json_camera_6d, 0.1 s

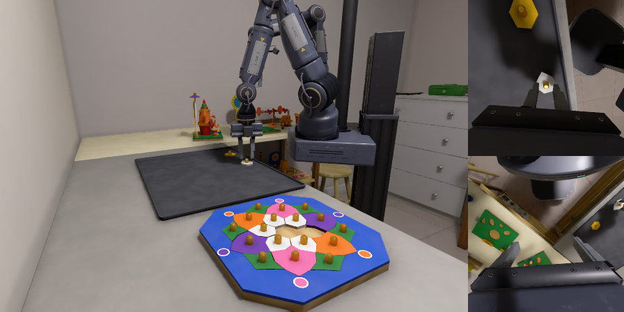R 109 -334 1258, 2 96 27, -30 27 -92, 110. L 46 -3 985, 2 96 28, 99 -5 10, 28. Base. Camera 304, -2 -96 -27
{"right": {"position": [0.109, -0.334, 1.258], "rotation": [0.954, 0.062, -0.293, -0.299, 0.266, -0.916], "gripper": 0.110}, "left": {"position": [0.046, -0.003, 0.985], "rotation": [-0.116, -0.271, 0.956, 0.993, -0.055, 0.105], "gripper": 0.028}, "base": [0.000, 0.000, 0.000]}

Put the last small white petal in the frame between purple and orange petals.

{"right": {"position": [0.109, -0.334, 1.258], "rotation": [0.954, 0.063, -0.293, -0.299, 0.266, -0.916], "gripper": 0.110}, "left": {"position": [0.046, 0.008, 0.988], "rotation": [-0.114, -0.271, 0.956, 0.993, -0.055, 0.103], "gripper": 0.028}, "base": [0.000, 0.000, 0.000]}
